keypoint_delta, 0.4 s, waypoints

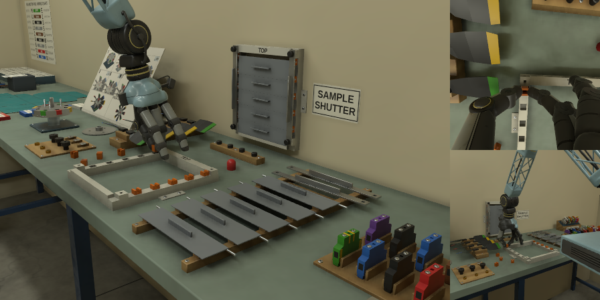R -188 325 1151, 17 98 6, 62 -6 -78, 8, tips 0 -17 175, 30 95 176, 0 14 177, -30 94 176. Camera 1225, 0 29 96, 100 0 0

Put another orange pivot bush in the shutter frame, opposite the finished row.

R499508498505500494495501506t500511496i500500500m500484494r500500500
